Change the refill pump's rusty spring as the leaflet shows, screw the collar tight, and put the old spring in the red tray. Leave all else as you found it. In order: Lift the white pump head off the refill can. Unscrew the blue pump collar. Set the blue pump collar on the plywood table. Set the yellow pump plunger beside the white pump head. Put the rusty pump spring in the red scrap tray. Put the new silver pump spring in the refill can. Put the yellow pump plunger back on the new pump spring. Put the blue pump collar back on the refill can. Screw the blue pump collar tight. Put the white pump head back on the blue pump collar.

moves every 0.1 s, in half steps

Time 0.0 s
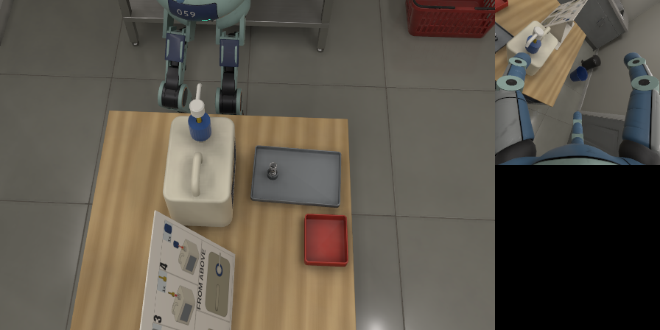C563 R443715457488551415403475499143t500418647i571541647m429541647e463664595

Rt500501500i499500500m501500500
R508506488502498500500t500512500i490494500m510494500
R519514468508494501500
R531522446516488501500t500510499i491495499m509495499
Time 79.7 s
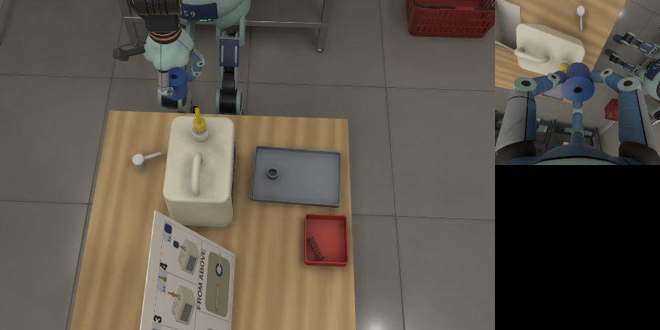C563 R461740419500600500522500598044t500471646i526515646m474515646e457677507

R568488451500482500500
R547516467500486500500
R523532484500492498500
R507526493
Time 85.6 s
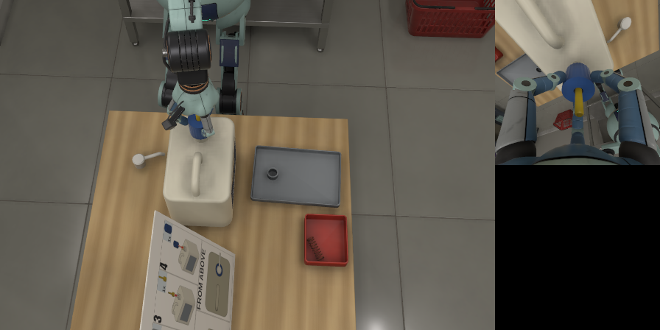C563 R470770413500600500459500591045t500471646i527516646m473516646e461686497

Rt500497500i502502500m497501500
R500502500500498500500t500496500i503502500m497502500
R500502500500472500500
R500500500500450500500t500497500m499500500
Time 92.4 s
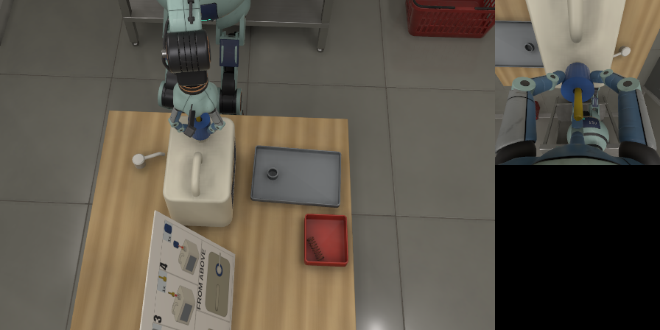C563 R470771413500600500423500564044t500470646i526515646m474515646e461686497

R500502498500598502500t500505498i494496498m507496497
R500500500498578500500t500502499i498499499m502499499
R500500500498554500500t500499500i501501500m499500500
Rt500497500i502502500m497501500
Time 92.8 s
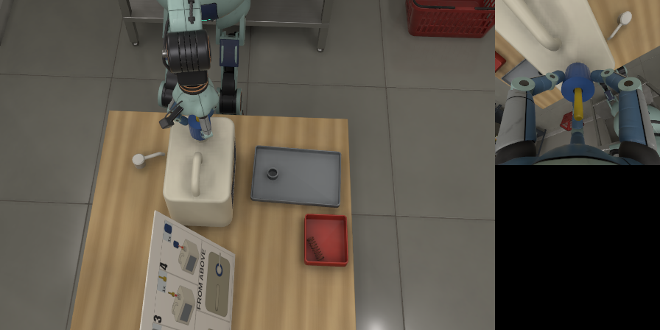C563 R470771413500600500464500593047t500469646i527516646m473516646e461686497

R500500498500500500500t500496500i502502500m497501500
R500500500502474500500i502501500
R500500500502450500500t500499500
R500500500500426500500t500499500m498501500
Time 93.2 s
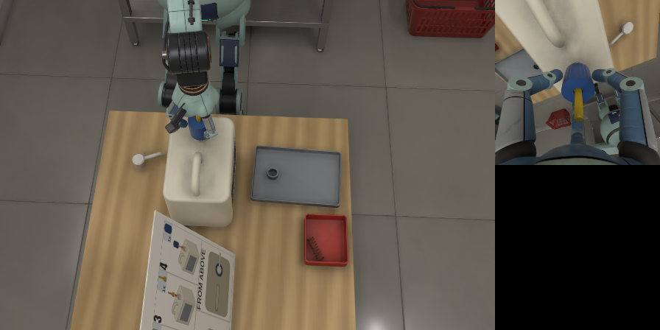C563 R470771413500600500441500581052t500466646i529517646m471516646e461686496

R500500500500408500500i501500500
R500500500500400500500
R500500500500398498500m500501500
R500500500502398498500
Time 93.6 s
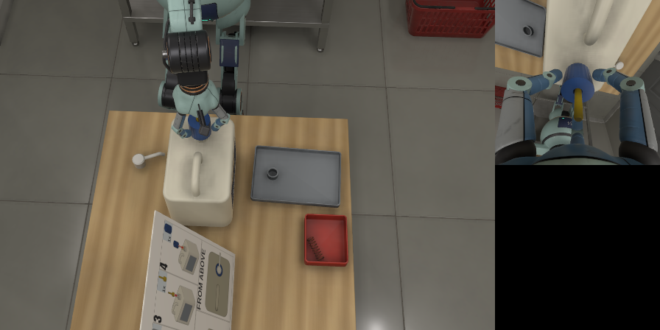C563 R470771413500600500402500519054t500465646i530517646m469517646e461686497

R500500500502398500500t500499500
R500500500500398500500
R500500500500398500500
R500500500500398500500
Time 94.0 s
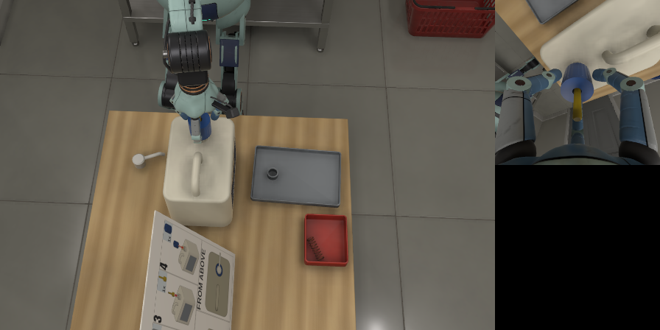C563 R470771413500600500412500453055t500464646i530517646m470518646e462686497

R500500500502398498500
R500500500502400498500
R500500500500400500500
R500500500500398500500
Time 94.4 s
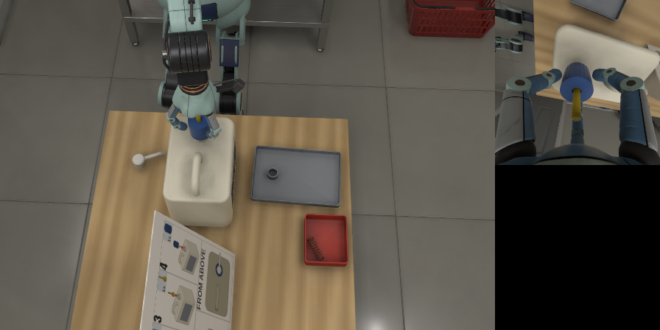C563 R470771413500600500478500402055t500464646i530517646m470518646e461686497

R500500500502398500500
R500500500502400500500
R500500500500398500500
R500500500500398498500
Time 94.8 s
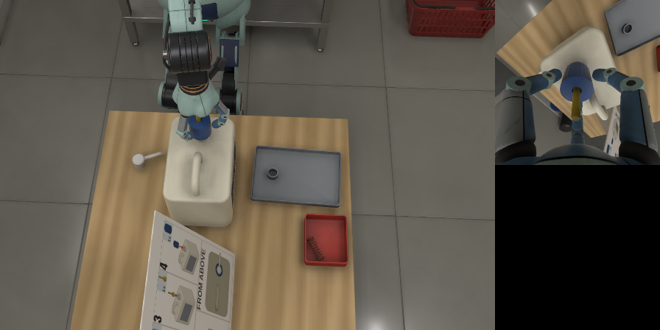C563 R470771413500600500553500415055t500464646i530517646m470518646e462686497

R500500500502398500500
R500500500502398500500
R500500500500398500500
R500500500500400500500
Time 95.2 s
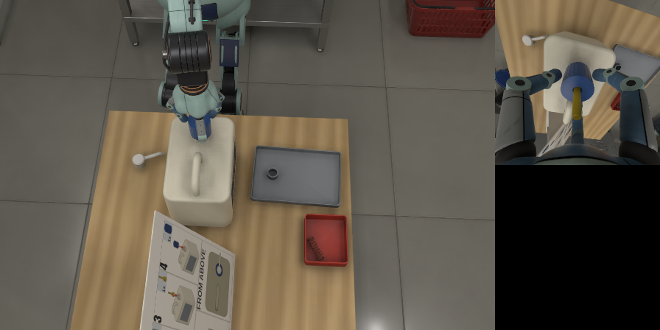C563 R470771413500600500597500476055t500464646i530517646m470518646e461686497

R500500500500398500500
R500502500502398498500
R500500500502400498500
R500500500500400500500
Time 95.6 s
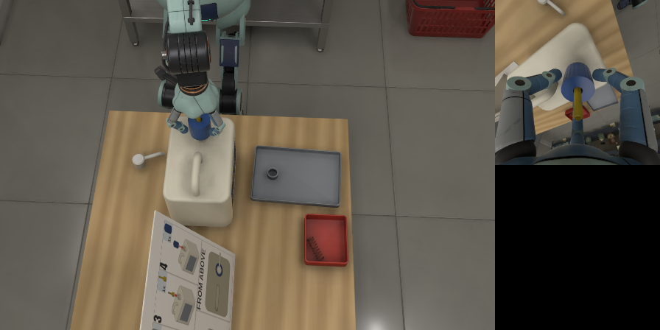C563 R470771413500600500587500550055t500464646i530517646m470518646e461686496

R500500500500398500500
R500500500500398500500
R500500500500402500500t500503500i496498500m504498500
R500500500500422500500
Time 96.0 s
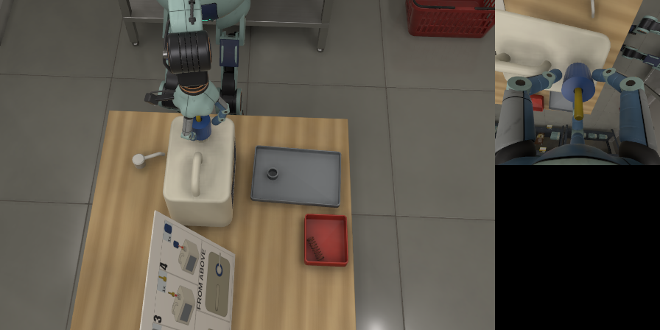C563 R470771413500600500530500595052t500466646i529517646m471517646e461686497

R500500500500448500500t500503500m504498500
R500500500500472498500t500503500i501500500m503498500
R500500500500490500500t500503501i501500500m499500500
Rt500499501i499499500m501499500
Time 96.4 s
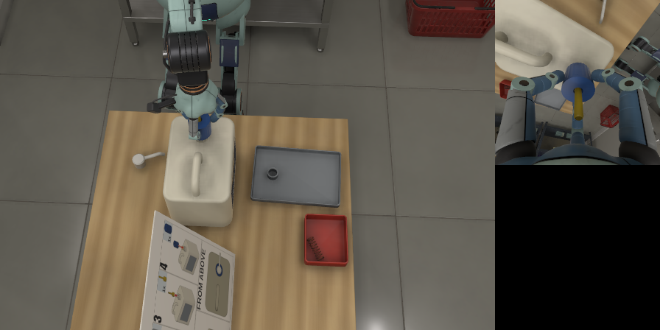C563 R470771413500600500512500599048t500469646i528516646m472516647e461686497

Rt500502499i494496498m505497498
R500500500500504500500t500506498i489494497m511494497
R500500500500524500500t500512496i483490493m517490493
R500500500500548500500t500514495i480489491m520488491
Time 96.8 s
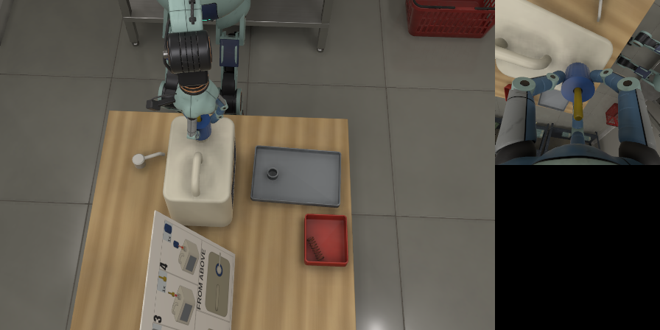C563 R470771413500600500525500597044t500470646i526514646m475515646e462686497

R500500500500574500500
R500500500500592500500
R500500498500600500500
R500500500498602500500
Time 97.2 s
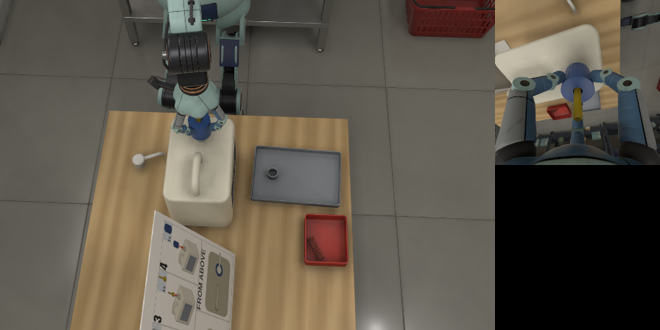C563 R470772413500600500581500559043t500471646i526514646m475515646e461686496

R500500500498604502500
R500500500500604500500
R500500500500602500500
R500500500500602500500i480491492
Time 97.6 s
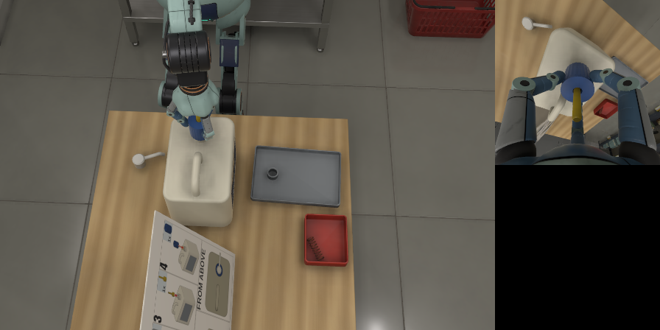C563 R470772413500600500600500495043t500470646i526514646m475515646e461686497

R500500500500602500500
R500500500500602502500
R500500500500604502500
R500500500498604500500
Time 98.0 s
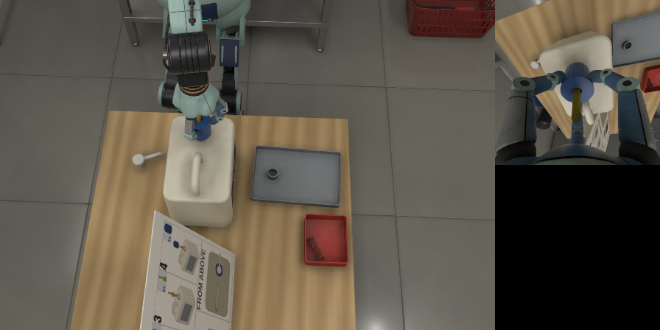C563 R470772413500600500560500420043t500470646i526514646m475514646e461686496

R500498500498602500500
R500500500500602500500
R500500500500602500500
R500500500500602500500
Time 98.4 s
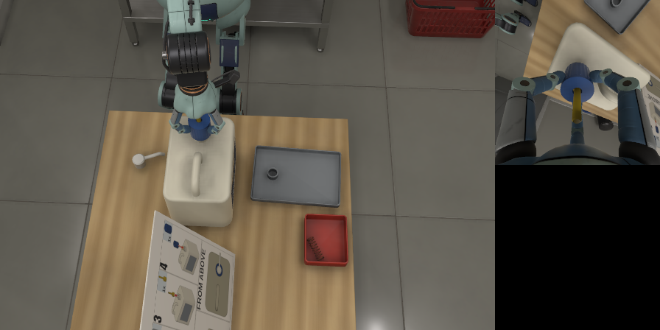C563 R470772413500600500496500400043t500470646i526514646m475514646e461686497

R502500500500602502500i480492492m519488491
R502500500500602502500
R500500500498602500500
R500500500498602500500
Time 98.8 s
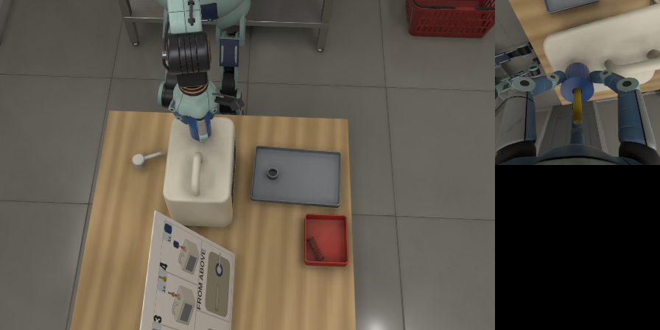C563 R470772413500600500428500431043t500470646i525514646m474514646e461686497

R500500500500602500500
R502500500500602502500
R502500500500602502500
R500500500500602500500
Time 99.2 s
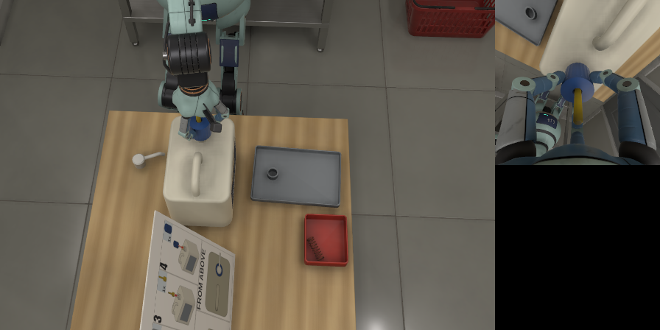C563 R470772413500600500401500511043t500471646i525515646m474514646e461686496

R500500500498604500500
R502500500498602502500
R502500500500602502500
R500500498500598500500t500510497i486493495m515491494
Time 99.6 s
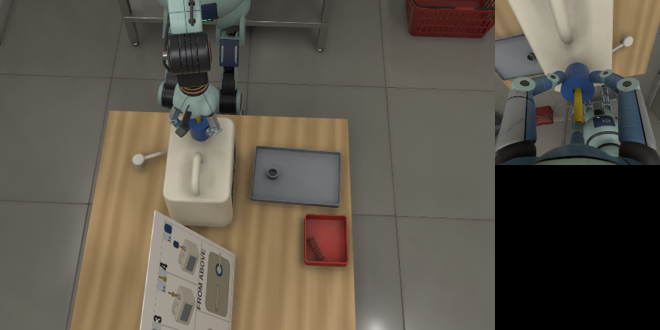C563 R470772413500600500436500577043t500471646i525515646m474514646e461686496

R500500500500578500500t500503499i495497498m505497498
R500498500500554500500t500499500i501500500m499500500
R502500500500526500500t500497500i502502500m497501500
R500500500500500500500t500497500i502502500m497501500
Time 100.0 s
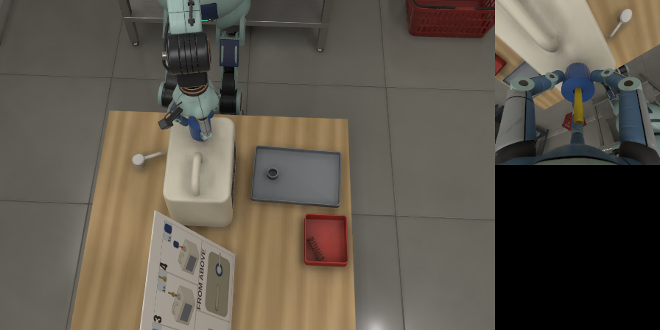C563 R470772413500600500464500593048t500468646i528516646m472516646e461686496

R500500500500472500500
R500500500500450500500
R500500500500426500500t500499500i502501500m499501500
R500500500500406500500t500499500
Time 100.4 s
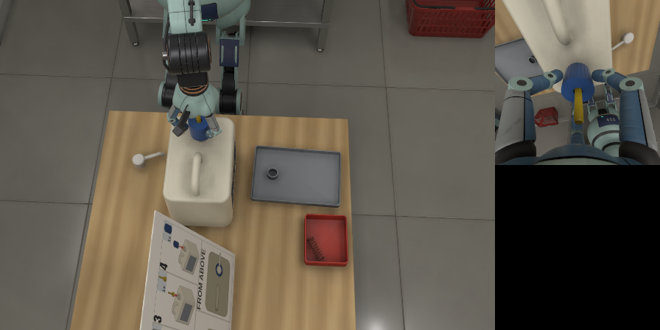C563 R470772413500600500427500569052t500466646i529517646m470516646e461686496

R500500500500396500500t500498500m499501500
R500500500502394500500m499501500
R500500500502396500500
R500500500500396498500i501500500
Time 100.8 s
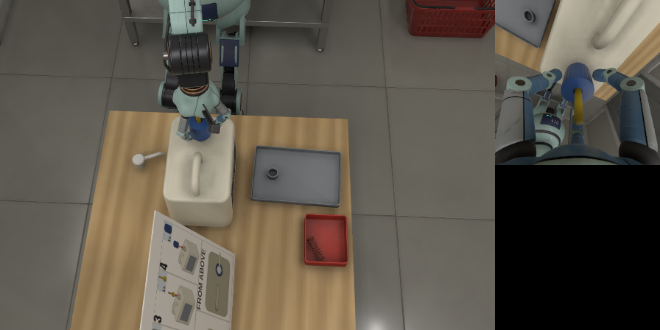C563 R470772413500600500400500496055t500465646i530518646m469517646e462686496

R500500500500396498500
R500500500500394500500
R500500500502394500500
R500500500502398500500t500503500i496498500m504498500
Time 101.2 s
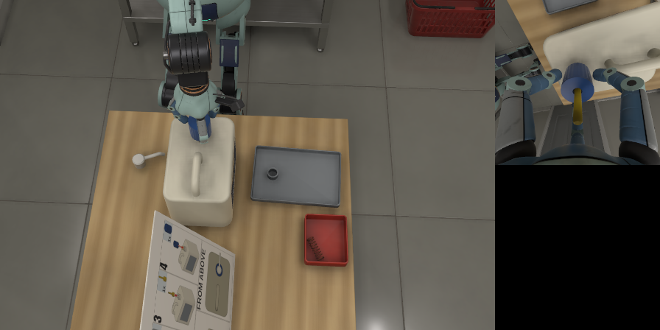C563 R470772413500600500433500426055t500465646i531518646m469517646e462686497

R500500498500420500500
R500500500500446500500t500503500m504498500
Rt500503501i497498501m504498500
R500500500500502500500t500503501i497498501m501500500
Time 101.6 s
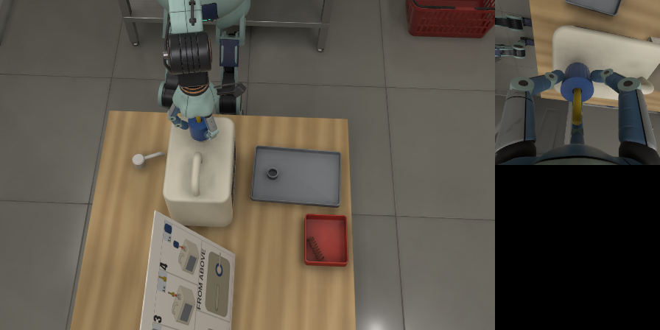C563 R470772413500600500460500408048t500468646i527516646m472516647e462686497

R500500500500526500500t500504500
R500502500500550500500t500505498i493496497m508495497
R500502500500576500500t500510496i485493494m516490494
R500500500500596500500t500515494i479489490m522486490
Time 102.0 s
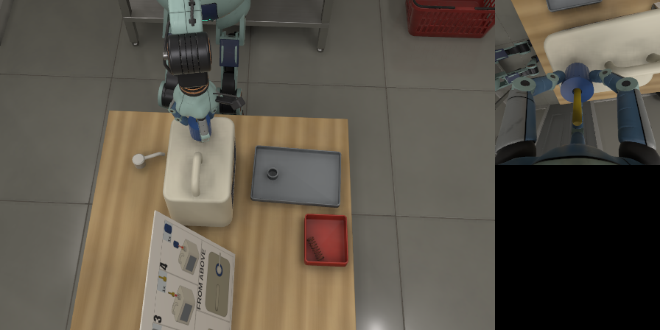C563 R470772413500600500424500435044t500470646i525514646m474516646e461686496

R500500500500604500500i479490490
R500500500498604500500
R500498500498604502500i480491491m520486491
R500498500500606500500
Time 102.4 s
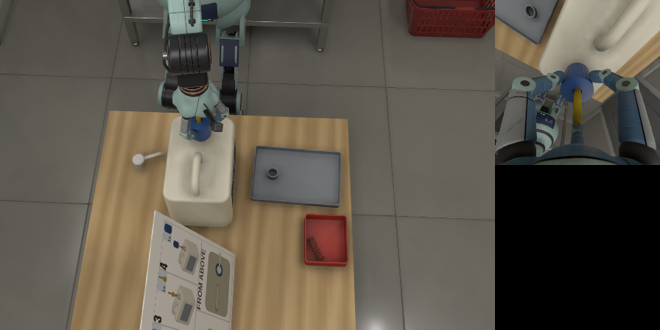C563 R470772413500600500400500498043t500470646i525514646m474515646e461686496

R502500500500606500500
R502498500498606502500
R502498500498606502500i478493491m518485491
R500498498498602500500i476496491m516483491
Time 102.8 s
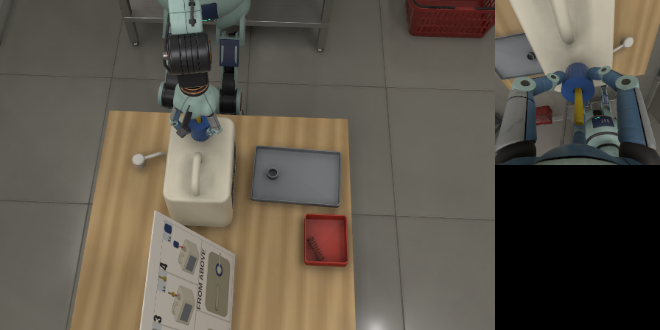C563 R470773413500600500436500577043t500471646i528507646m479521646e461686496

R500498500500582500500i474499490m514479491
R502498502500556500500i474505491m511473491
R502498502500532500500i475505492m509471491
Ri476507493m507468491
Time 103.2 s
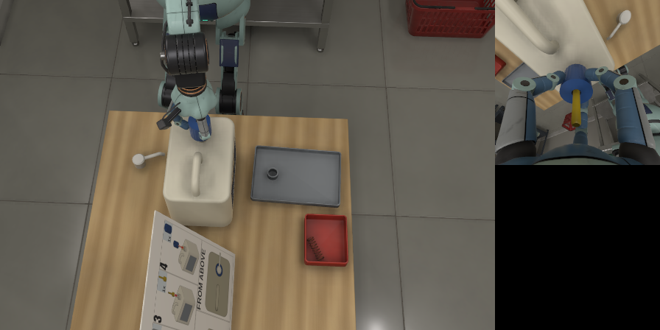C563 R469773413500600500465500594042t500471646i525506645m481524645e461686496

R506498501t500515494i477509493
hold
Rt500511496i483504495m508477493
Rt500504499i495501499m504494498
Rt500499500i501499500m499501500
Rt500497500i503501500m497501500
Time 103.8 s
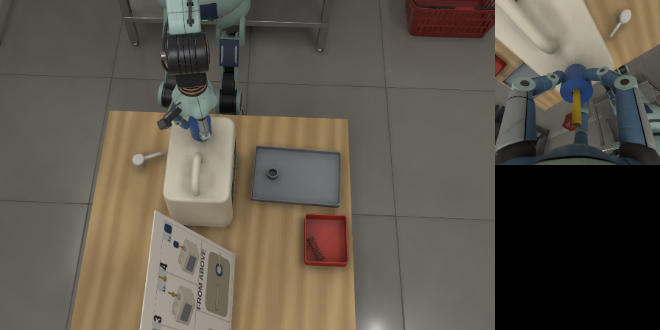C563 R470772413500600500466500594044t500470646i527507645m481526646e461686496

Rt500495500i503502500m495501500
Rt500492500i506508500m491501500
Rt500495501i507509501m490496501
R500500500i504510501m492494501
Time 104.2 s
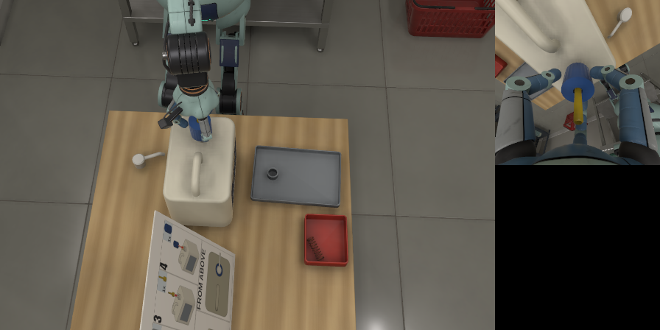C563 R470772413500600500466500594056t500463646i532512646m474526646e461686496

Ri500505501m495494501
hold
R500496500
R500476500
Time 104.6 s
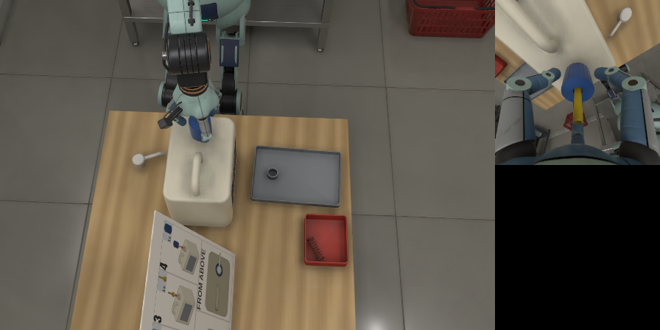C563 R470772413500600500466500594060t500462647i533518647m468520647e461686496

R500450500t500506500i495498500m504497500
R500422500500498500500
R494408501500496500500t500505500i495498500m505497500
R466424502500492500500t500503499i497498499m503498499
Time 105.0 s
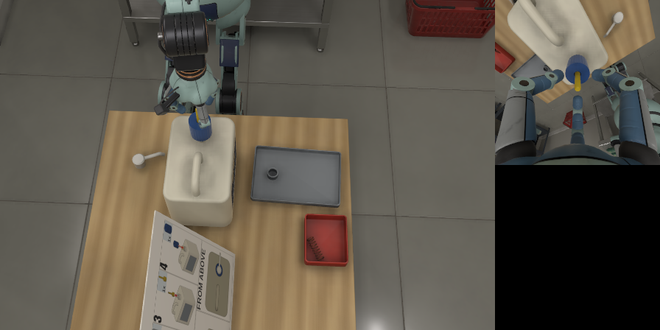C563 R470757413500600500465501594050t500468647i529517647m471517647e461684499

R438454503500490500500t500506498i493496498m508495498
R420500505502488500500t500501500i499499500m501499500
R418544505502488500500t500499501
R421570504500488502500
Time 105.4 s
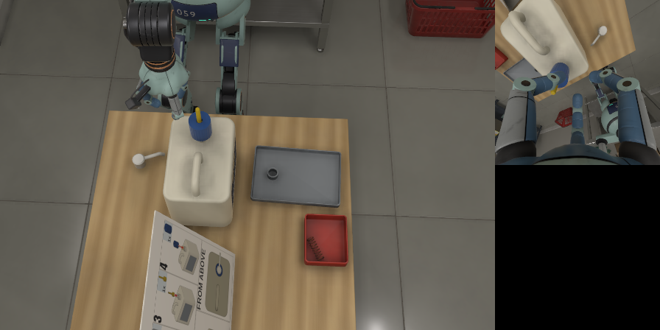C563 R454755414501600500457500590043t500470646i526515646m475515646e455683500

R427578503500488502500
R434584504500486500500
R440588503500484500500
R448592503498482500500
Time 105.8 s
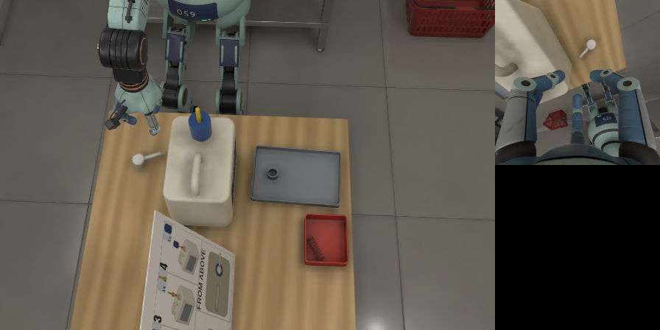C563 R439774415500600501448500585045t500469647i527515646m474515647e449686497

R452596503498482500500
R458596502500482500500
R466600502500480500500
R474598501498478500500
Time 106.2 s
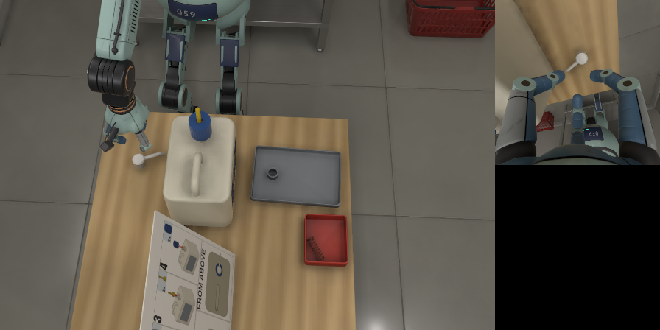C563 R430795415501600501436500577046t500469647i527515646m474515647e445693491

R482596501498478500500
R490576502498482502500
R494552501500488502500
R498528500500494500500
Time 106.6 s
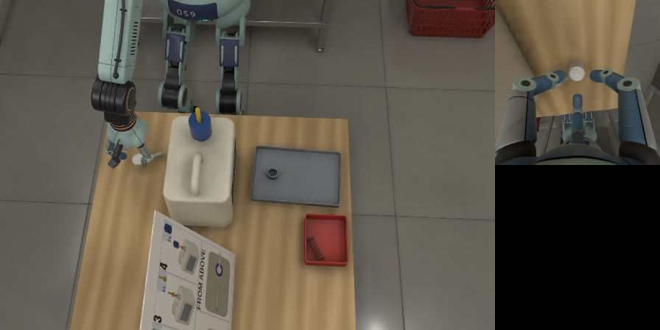C563 R427811415500600500427500568046t500469647i527515646m474515647e442701486

hold
hold
hold
hold
R502518500t500502500i499500500m501499500
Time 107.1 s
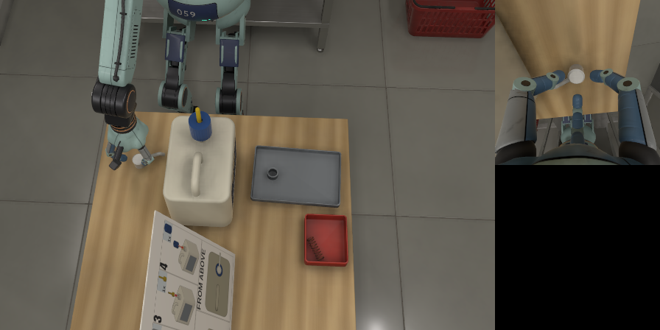C563 R427813415500600500426500567046t500469647i527515646m474515647e442701486

R504536497t500505498i495497498m505497498
R504540497t500505500i496498500m504498500
R502534498t500501500i499500500m501499500
R500520500t500505498i494497498m506497498
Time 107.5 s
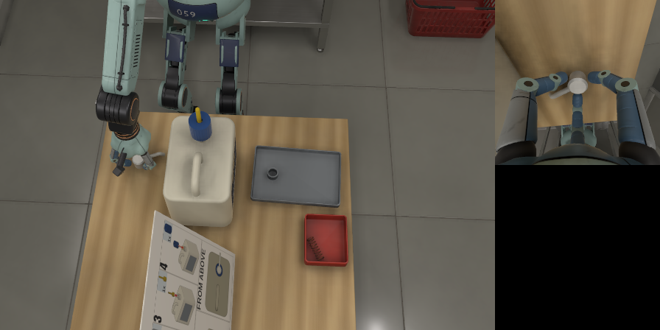C563 R428821415500600500426500567038t500474646i523513646m477513646e442706483

Rt500501500i499499500m501499500
Rt500504499i495497499m505497499
Rt500501502i499500502m501499502
Rt500503501i498499501m502499501
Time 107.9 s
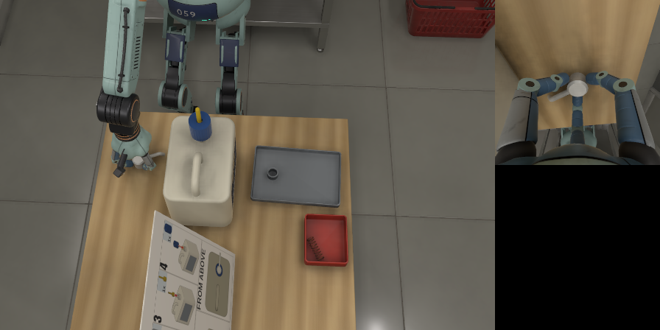C563 R428822415500600500426500567030t500477646i520511646m481511646e442706483

Rt500503501i498499501m503499501
Rt500503499i497498499m504498499
Rt500507497i491495496m510494496
Rt500511494i485491492m515491492
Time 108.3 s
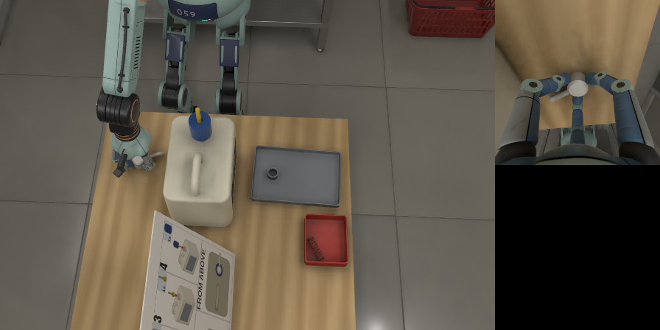C563 R428822415500600500426500567027t500479646i519511646m482511647e442706483

Rt500512494i484491492m516491491
hold
Rm514491492
hold
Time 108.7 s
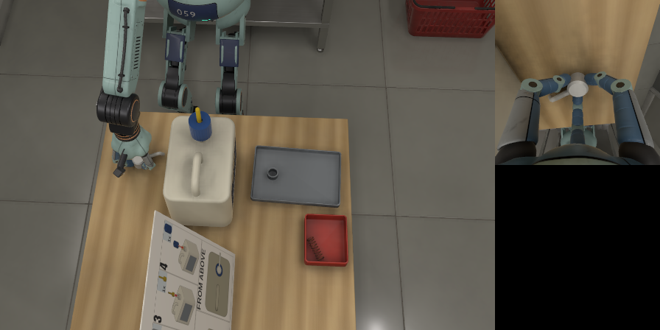C563 R428822415500600500426500567025t500480646i518510646m483510646e442706483

hold
R502476500500496500500
R502448500500492500500
R504422501500482500500
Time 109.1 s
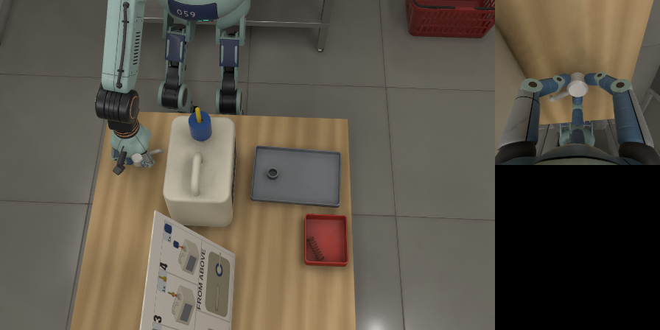C563 R428816415500600500424500565025t500480646i518510646m483510646e442703485

R506406501500474500500
R512398500500472500500
R518396499502470500500
R524398500502468500500
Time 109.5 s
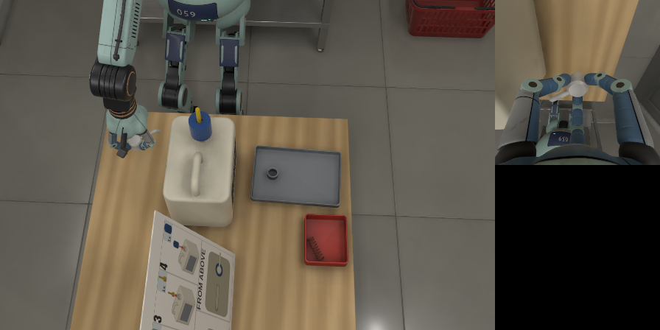C563 R430795415500600500412500547025t500480646i518510646m483510646e445693492

R528398499500466500500
R536400497500464500500
R542404496502464500500
R546412498502464500500
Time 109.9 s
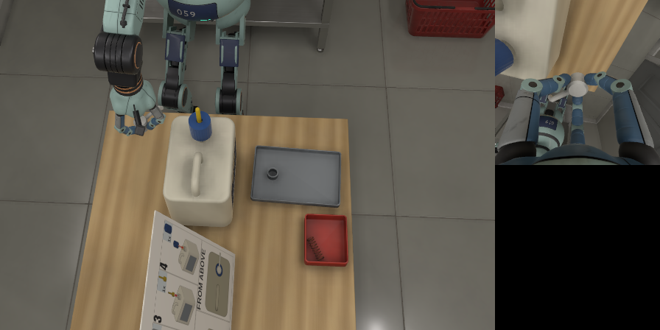C563 R438772414499600500402499522025t500480646i518510646m483510646e449685498

R552418497502464498500
R557424498502464498500
R560430497500464500500
R566438496500464500500
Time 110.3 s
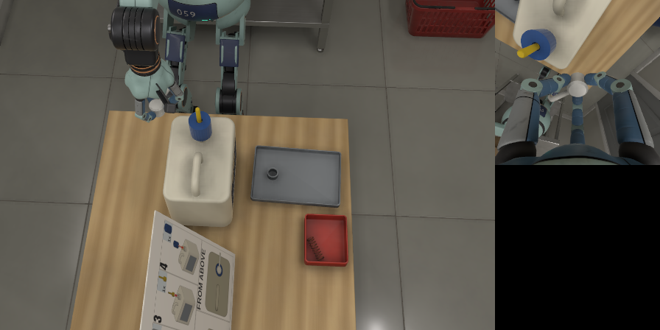C563 R450755414500600499400500494025t500480646i518510646m483510646e454682501

R568448496502464500500
R570464495502466500500
R568480496502468498500
R552500497500474498500
